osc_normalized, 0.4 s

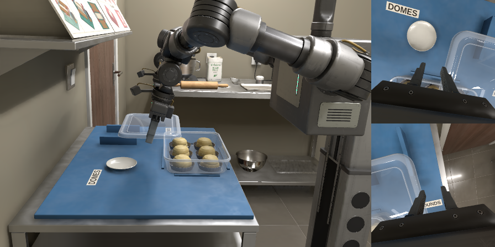R 578 -275 91, 21 -2 -98, 0 -100 2, 39. L 577 63 92, 27 1 -96, 1 -100 -1, 39. Base. Camera 531 1061 430, -6 -96 -28, -100 5 4

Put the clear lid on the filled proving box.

[-0.421, 0.422, 0.003, 0.000, 0.000, 0.000, 0.26, -0.422, 0.415, 0.001, 0.001, 0.007, 0.009, 0.27, 0.000, 0.000, 0.000]
